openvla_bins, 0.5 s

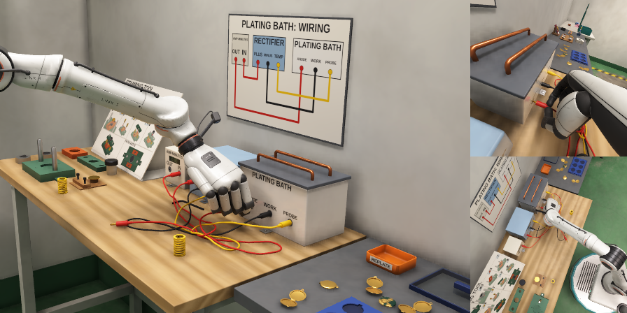R 6 143 1348, 24 85 46, 62 23 -75, 0, tips 24 54 154, 26 76 156, 9 62 93, -14 59 82, -31 58 75. Base. Camera 1323, 2 -96 -26

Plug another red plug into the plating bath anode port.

137 126 135 128 128 128 0 128 130 127 128 126 128 128 130 125 127 130 127 128 129 127 128 128 128
